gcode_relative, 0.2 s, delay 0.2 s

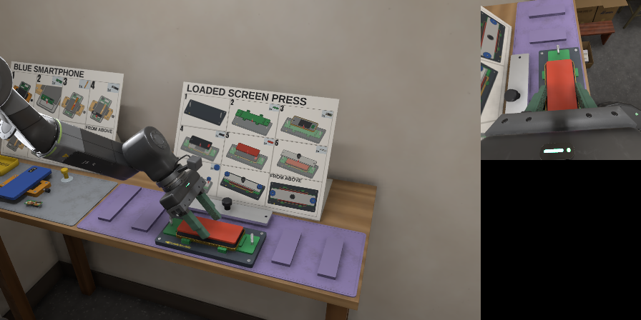R 529 -212 50, 15 -58 -80, -97 -25 0, 57. Base. Camera -33 -709 677, 69 50 -52, 57 -82 -3

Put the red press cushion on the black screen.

G91 G1 X-0.2 Y0.1 Z-2.9 A-0.1 B-0.2 C0.0 S47.0
